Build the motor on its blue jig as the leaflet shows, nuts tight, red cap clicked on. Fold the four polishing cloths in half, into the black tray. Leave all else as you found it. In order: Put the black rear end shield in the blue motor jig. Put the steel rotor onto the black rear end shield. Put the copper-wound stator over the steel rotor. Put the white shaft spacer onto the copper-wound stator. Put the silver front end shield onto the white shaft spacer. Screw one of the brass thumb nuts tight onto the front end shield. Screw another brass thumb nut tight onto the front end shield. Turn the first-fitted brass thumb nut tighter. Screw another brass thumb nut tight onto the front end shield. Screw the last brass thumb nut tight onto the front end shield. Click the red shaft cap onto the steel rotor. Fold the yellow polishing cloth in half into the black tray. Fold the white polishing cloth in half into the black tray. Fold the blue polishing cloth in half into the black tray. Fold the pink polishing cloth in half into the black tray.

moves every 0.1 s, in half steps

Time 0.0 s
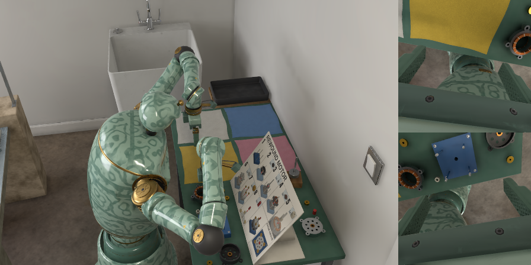C540 R505783500500600500512500401110e501756433 L489789589501600500513500401110e478733661

hold
R503506493
R512516478500496500500
R521530463500494500500 L498498500
R528540450500492500500
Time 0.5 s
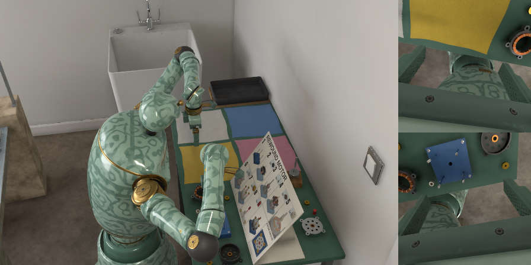C540 R508787494500600501515501401110e497759429 L489789589501600500513500401110e478733661

R531546443500492500500
R533546441500492500500
R527538452498494500500e455516471 Le500500502
R518528467498494498500e463494483 Le500500502
R514520478e461478489
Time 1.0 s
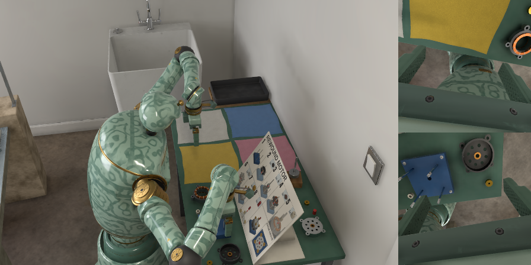C540 R515798481500600500522500402110e484764420 L489789589501600500513500401110e477733661

R512518482500496500500e465468491
R512520482e466460496
R510534479e471476495
R510556479e481510490
R510574481500498500500e494540489
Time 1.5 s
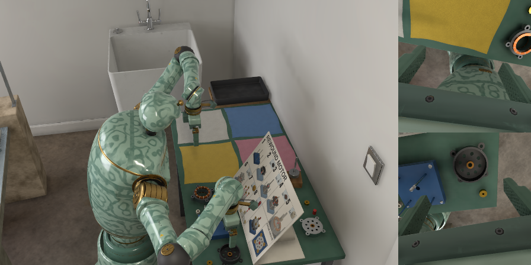C540 R519809476500600500523500403110e476759418 L488789589501600500513500401110e477733661

R506580487e498548489
R503568493e499540492
R501550494
R501528496
R500510498
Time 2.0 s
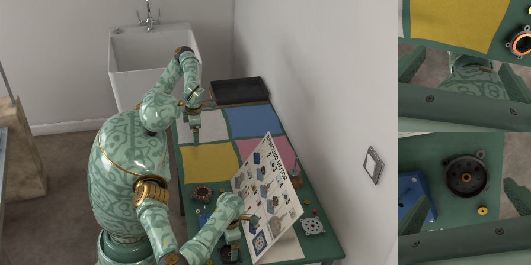C540 R520823474500600500524500403110e476768417 L489789589501600500513500401110e477734661

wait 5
R498498500
hold
hold
R500500500500500500496
R500508500
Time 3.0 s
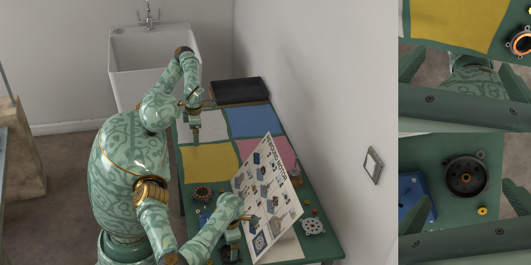C540 R520823474500600500524500403106e476768417 L489789589501600500513500401110e477734661

R502516498500500500497
R505526497
R505532497500500500497e500518498 Le500498500
R503536496
R500536498500500498496
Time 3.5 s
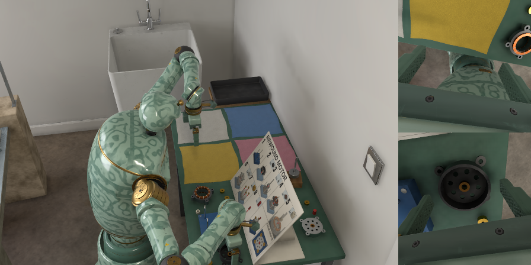C540 R521831473500600500524500403096e476771416 L489789589501600500513500401110e477733661

R500528500
R500520502
hold
hold
R498498500
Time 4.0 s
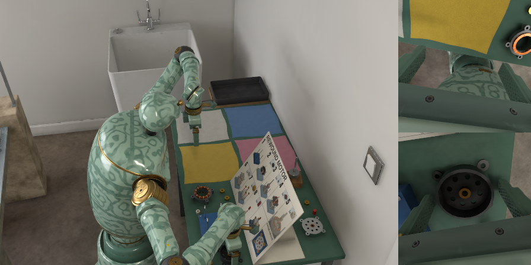C540 R521835474500600500524500403096e477772416 L489789589501600500513500401110e477733661

hold
R498500500500500500460
R500500500500500500460
R500498500500500500460
R500498500500500500490
R500498500500500500490
R498500500500500500490
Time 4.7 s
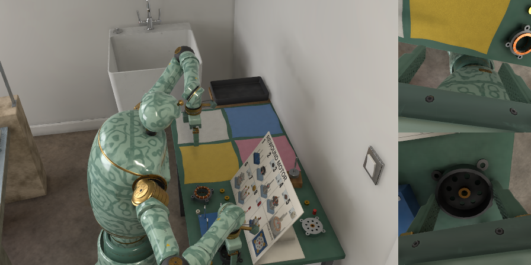C540 R521835473500600500524500403075e477772416 L489789589501600500513500401110e477733661

hold
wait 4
R500480502
R497460504
R497440506
R497426506
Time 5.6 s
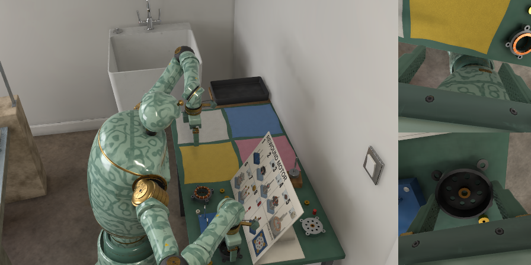C540 R520827474501600500524500403075e476771416 L489789589501600500513500401110e477733661

R497418507e505470505 Le500500498
R496422511e506456509
R492426521500502502500
R486434534500506502500
R479448547500508500500e531468520
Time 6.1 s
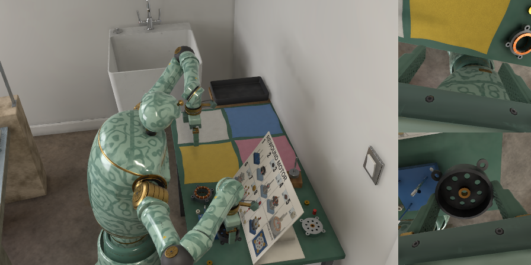C540 R519807479500600500522500402075e479760419 L489789589501600500513500401110e477733661

R475462556500506500500e540476524
R470482564500506500500
R467494569500506500500
R466502573502506500500
R466502571502506500500
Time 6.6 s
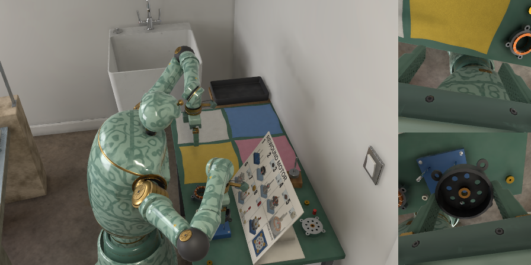C540 R511802497501600499516499401075e491752428 L489789589501600500513500401110e477733661

R471502556502504500500
R481502539502504500500
R490502521
hold
hold
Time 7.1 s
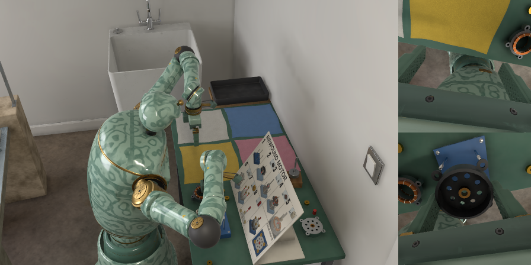C540 R507803506500600500513500401075e498749434 L489789589501600500513500401110e477733661

hold
R500504500
R500512500
R500514500
R500514500
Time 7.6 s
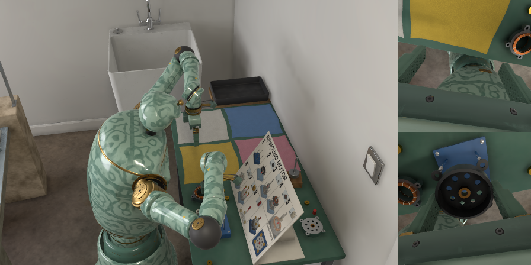C540 R507805506500600500513500401075e499750434 L489789589501600500513500401110e477733661

R500514500
R500514500
R500508500
hold
hold
hold
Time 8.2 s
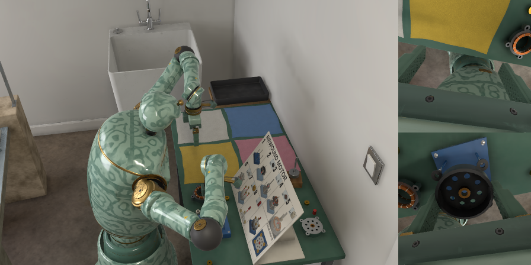C540 R507808506500600500513500401075e499751434 L489789589501600500513500401110e477733661

R498502500
R498504500
R500506500
R500508500
R500510500
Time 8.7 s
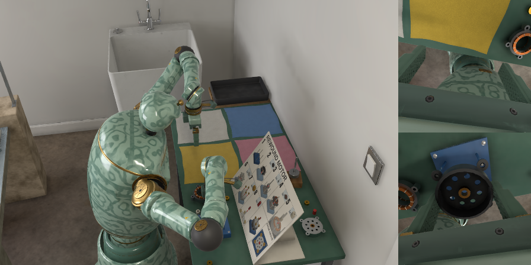C540 R507810506500600500513500401075e500752434 L489789589501600500513500401110e477733661

R498510500
R498510500
R498510500
R500510500
R500508500
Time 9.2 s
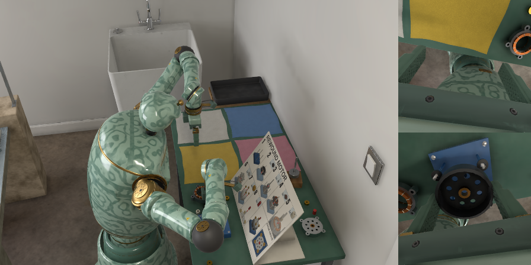C540 R508813506500600500513500401075e500753434 L489789589501600500513500401110e477733661

R500508500
R500508500
R500510500500498502500
R500508502
R500504502500500500500
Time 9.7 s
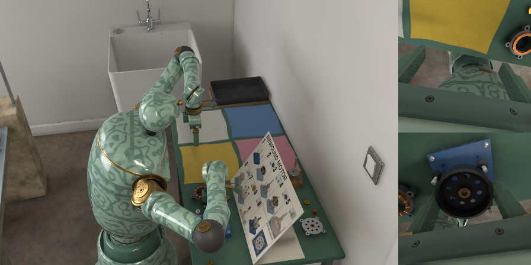C540 R508815506499600500514500401075e501755434 L489789589501600500513500401110e477733661

R500500500
hold
hold
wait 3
Re498492502 L500498500
L500496500e492490499
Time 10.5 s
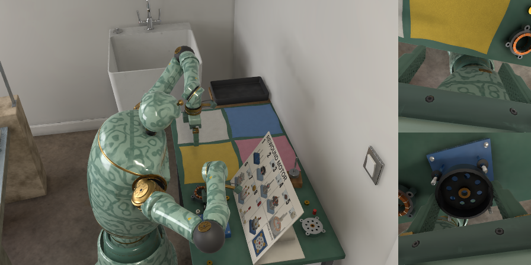C540 R508815506500600500514500401075e501754434 L489789589501600500513500401110e477733661

L498494500e490486498
L498494500e492488499
L498494500e494490499
L500494500e496492499
L500494500e496492499
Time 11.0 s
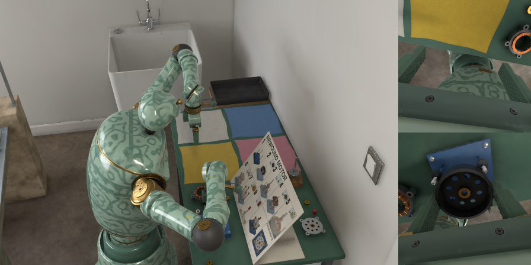C540 R508815506500600500514500401075e501753434 L489787589501600500513500401110e475730660

L498494500e494490499
L498492500e494488499
L498490500e494488499
L500490500e494488499
L500490502e494490501
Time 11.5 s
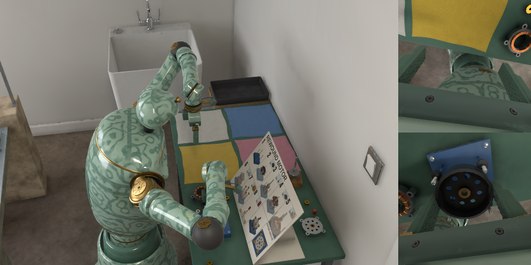C540 R508815506500600500514500401075e501752434 L488785589501600500513500401110e474727660

L500490500e494488499
L498490500e494486499
L498490500e494486499
L500488500e494488499
Re500494500 L500488500e494488499
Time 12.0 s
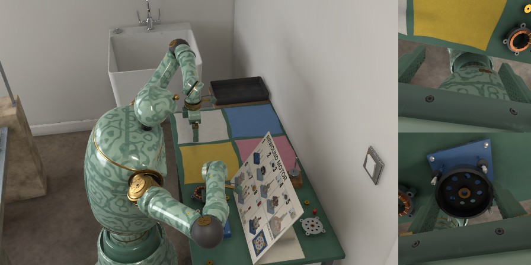C540 R508815506500600500514500401075e500750435 L488782589501600500513500401110e472724660

L500488500e494486499
L498488500e494486499
R500498502 L498490500e494488499
Re500494502 L500490500e494488499
L500490502e494488499
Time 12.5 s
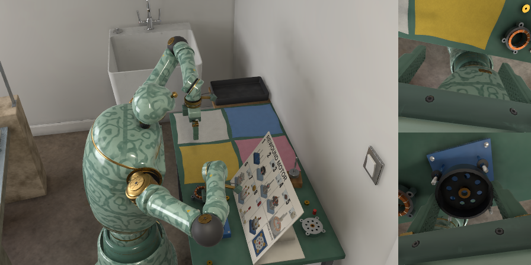C540 R508816506500600500514500401075e500748435 L488780589501600500513500401110e471720659

L500490502e494488499
L500490500e494486499
L500490500e496488499
L498490500e496490499
L498490500e496490499
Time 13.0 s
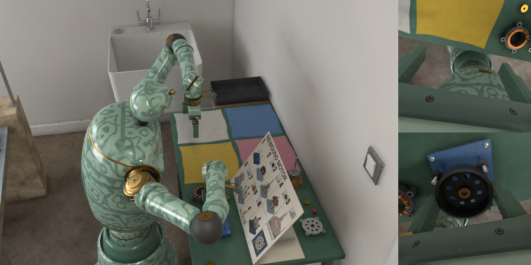C540 R508815506500600500514500401075e500746436 L488777589501600500513500401110e469717659

L500490500e496490499
L500492500e496490499
L500492502e496492499
L500492500e496492499
L500494500e496492499
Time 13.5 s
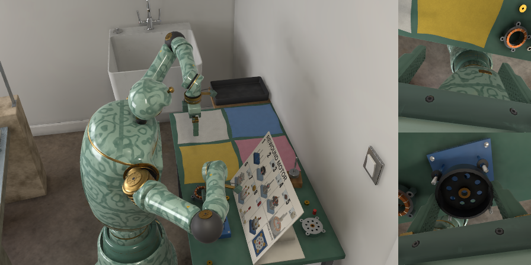C540 R508816506500600499514499401075e500745436 L489775589501600500513500401110e468715659

L500494500
hold
L498496500
hold
hold
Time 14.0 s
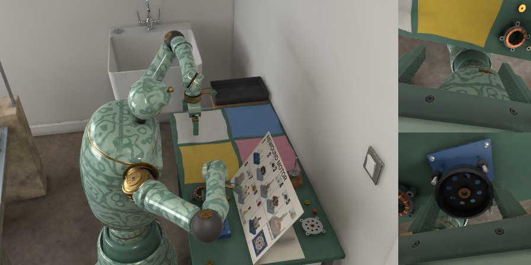C540 R508816506500600499514500401075e500745436 L488774589501600500513500401110e468714658

L500498502
hold
hold
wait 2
R500502500
R500504500
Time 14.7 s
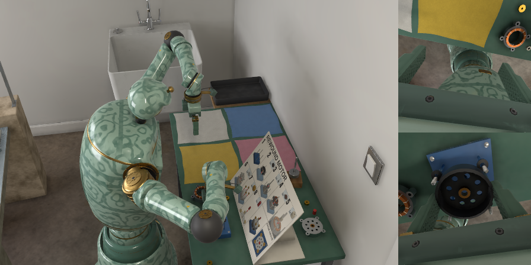C540 R508816506500600500514500401075e500745436 L489774589501600500513500401110e468714659

R500508502
R498510502502502500500
R498510500
R500508500
R500508502500500498500
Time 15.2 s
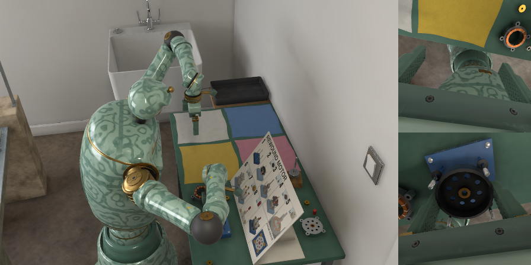C540 R508819506500600500514500401075e500747436 L489774589501600500513500401110e468714659

R498510502
R498510502
R500510500
R500508500
R500508500
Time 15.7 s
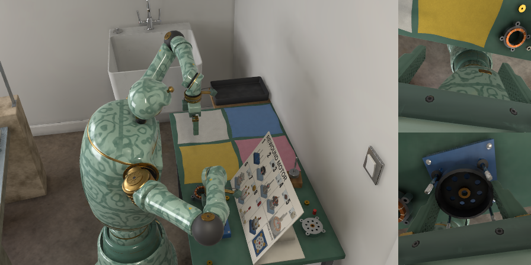C540 R508822506500600501514500401075e501748436 L489774589501600500513500401110e468714659

R498510502
R498510502
R500508502
R500508500
R500510500
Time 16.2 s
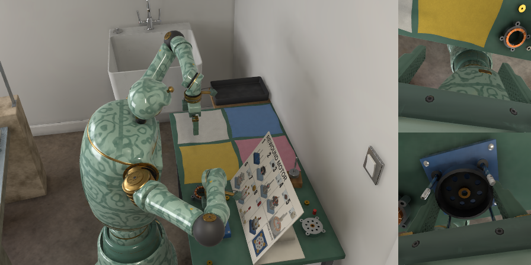C540 R508824506500600500514500401075e501749436 L489774589501600500513500401110e468714659

R500510502
R500510502
R500508502
R500508500
R500508500
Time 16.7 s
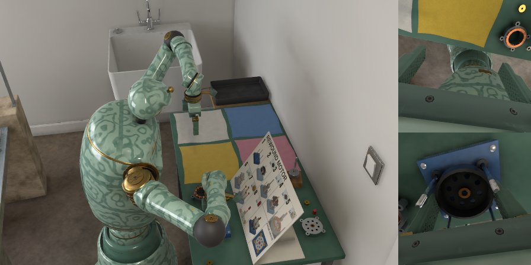C540 R508827506500600500514500401075e502751437 L489774589501600500513500401110e468714659

R498510502
R498508502
R500506502
hold
R500498500
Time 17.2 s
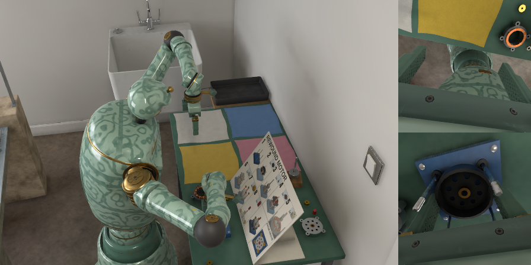C540 R508829506501600500514500401075e502752437 L488774589501600500513500401110e468714659

hold
hold
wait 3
R500500502500500500522
hold
hold
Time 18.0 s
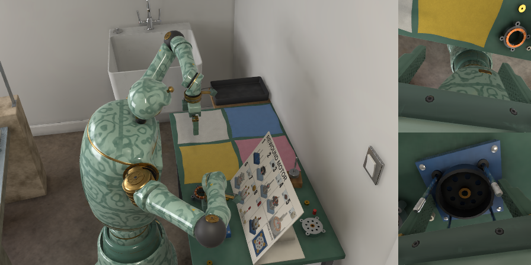C540 R508829506500600500514500401097e502752437 L489774589501600500513500401110e468714659

R498498500
hold
hold
hold
R500494500 L498494500
R500484500e493492497 L496482499e492482499
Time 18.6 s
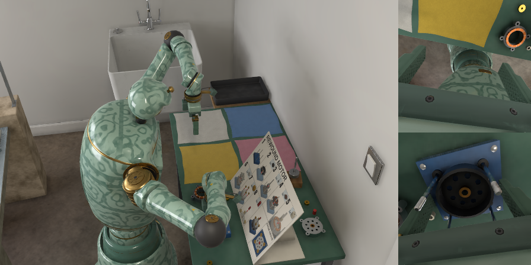C540 R508828506500600500514500401097e502752437 L488773589501600500513500401110e468714659

R498470500e487482495 L496468499500500498500e487464495
R496456499e484468497 L496458499e483452495
R498448500e484460497 L496450499e481450494
R500444500500500498500e484458497 L500444500e481450494
R500452500e486460497 L500450500e485456495
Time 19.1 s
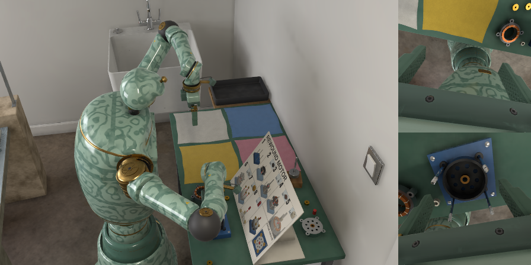C540 R507815506501600501514500401097e498743436 L488760589501600500513500401110e463702657

R500460500e488462500 L500460500e489460496
R500462502e489464502 L498462500e491460496
R500460502e489462502 L500460500e491458496
R498456500e488460500 L500456500e489456496
R498458500e490460500 L500458500e489458496
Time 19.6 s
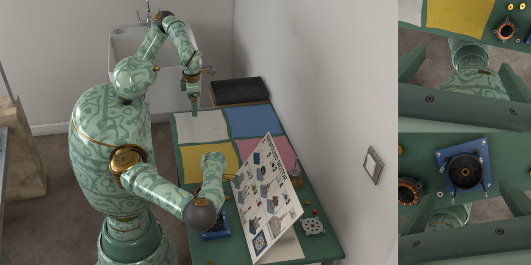C540 R507804506501600501514500401097e495733436 L488749589501600500513500401110e460690656

R500462500e490464500 L498462500e491460496
R500460500500500502500e492464501 L500460500e491460496
R500462500e492464501 L500462500e493460497
R500464500e492464501 L500464500e494460497
R500468500e491466502 L500468500e496460497
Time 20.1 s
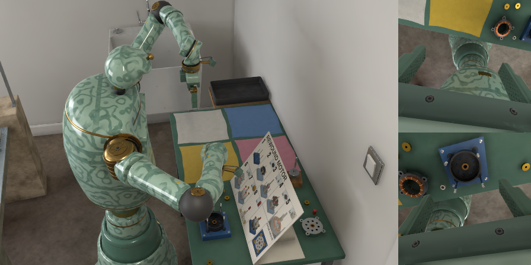C540 R508794506500600500514500401097e493723437 L488739589501600500513500401110e458679655

R498478500e496478501 L502480500e498470498
R500492500 L502492500500500502500
hold
hold
hold
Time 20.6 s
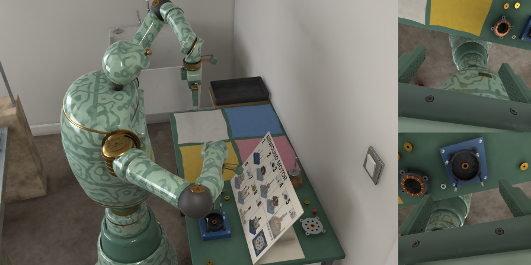C540 R508792506500600500514500401097e493720437 L489738589500600500513500401110e458676654

hold
hold
B500500495
B499501487
B499502478
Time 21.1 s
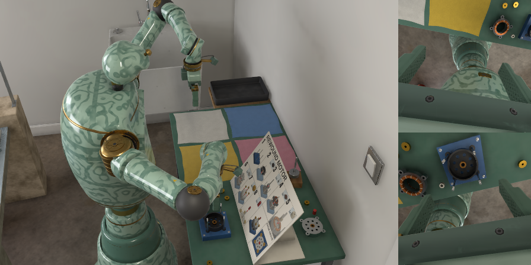C540 R507792504500600500511500401097e491720436 L490737588500600500511500401110e459676654

B498503470
B498504462
B497504454
B497505447
R498500500 B497506441
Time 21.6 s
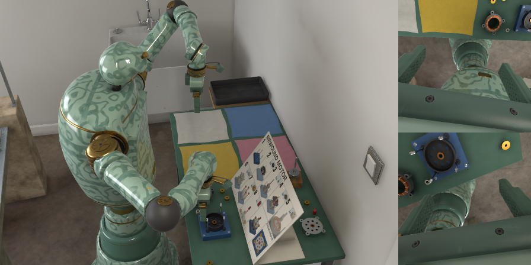C540 R497792491500600500495500400097e471720427 L494737576500600500494500400110e474676647

B497506435
B496506430
B496507425
B496508421
B495508419
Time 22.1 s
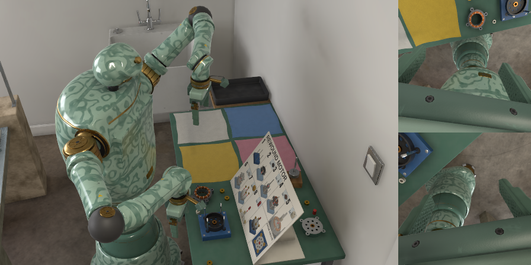C540 R476792473501600500467500405097e435720419 L497737556500600500467500406110e496676631

B495507419
B496508417
B496508417
B496508418
B496507421
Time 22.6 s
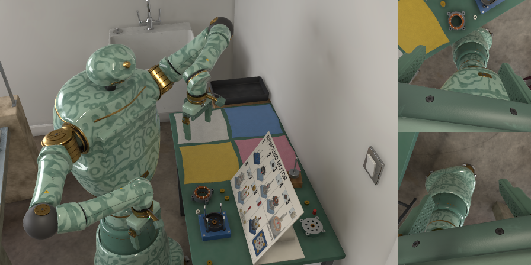C540 R448792461501600500440500420097e393720422 L493737534500600500440500420110e515676605

B496507423
B496507426
B496507431
B496506437
B497505443
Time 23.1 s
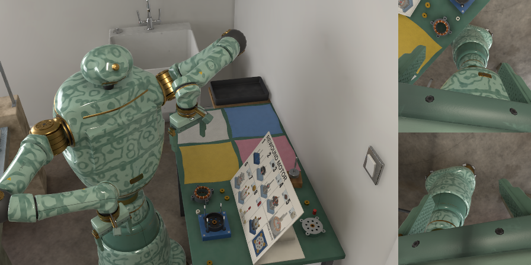C540 R423792459501600500422500438097e358720435 L485737517500600500421500438110e525676579

B497504449
B498504457
B498503465
B498503473
B499502481
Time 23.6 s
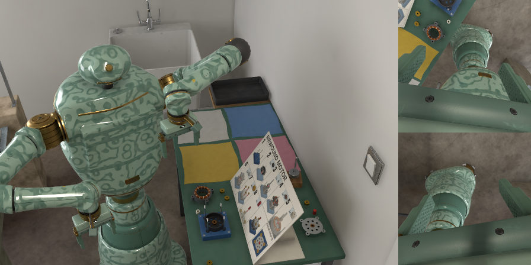C540 R409792460501600500414500449097e340720447 L479737509500600500414500450110e527676563

B500501490
hold
hold
hold
hold
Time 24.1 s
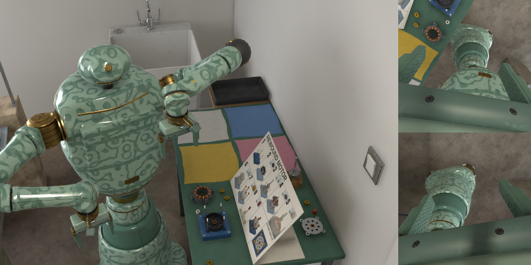C540 R408792460500600500413500450097e339720448 L479737509500600500413500451110e527676562

L518502512500498500495
L542506526500496500490
L564510540500496500500
L578512549500494500495
L584514550500494500500
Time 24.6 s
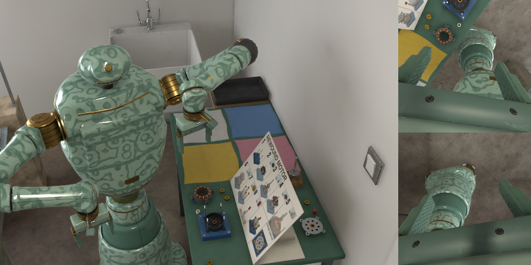C540 R408792460501600500413500450097e338720448 L493740517500600499415499447095e535682574

L584514550500494500495
L584514550502494498500
L584514550502494498495
L586514553500494498500
L586512553500494498495e512576569
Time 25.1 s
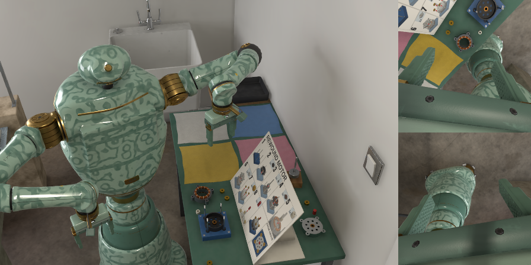C540 R408792460501600500413500450097e338720448 L516744531499600499418499443080e542698596

L586512551502494498500
L587514549502492498495
L587514549500492498500
L587514549500492498495
L589516547500492498500
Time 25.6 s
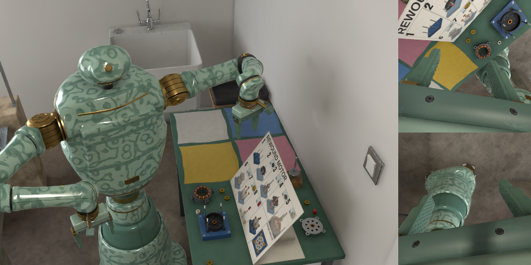C540 R408792460501600500413500450097e338720448 L540748544499600499422499437070e541717611

L589516547502492498495
L589516547502492498500
L589516545500492498495
L589516545500490498500
L589514547500490498495
